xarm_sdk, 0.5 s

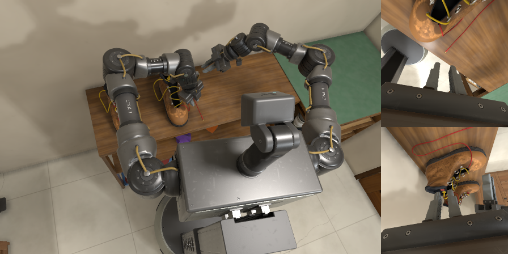R 608 -37 268, 9 61 -79, -98 -8 -17, 14. L 485 25 187, 0 -26 -97, 64 -74 20, 20. Base. Camera -100 242 1196, 41 -16 -90, -16 -98 10
right.set_servo_cartesian([608.3, -37.5, 267.8, -167.8, 36.1, -78.3])
right.set_gripper_position(112)
left.set_servo_cartesian([484.9, 24.7, 187.4, 168.6, 9.6, 38.8])
left.set_gripper_position(158)
base.move(0.0, 0.0, 0.0)

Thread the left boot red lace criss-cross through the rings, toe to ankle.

right.set_servo_cartesian([649.7, -11.6, 259.3, -169.4, 37.6, -77.9])
left.set_servo_cartesian([488.1, -12.8, 139.8, 174.7, 3.7, 23.4])
